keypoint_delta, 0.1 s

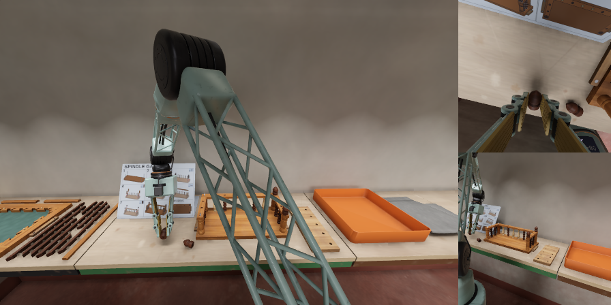R -294 564 528, 4 94 -35, 99 1 15, 27. Base. Head -21 20. Camera 1482, 0 34 94, 100 0 0

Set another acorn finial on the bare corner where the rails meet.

R513484501530508529478508527 B500500500
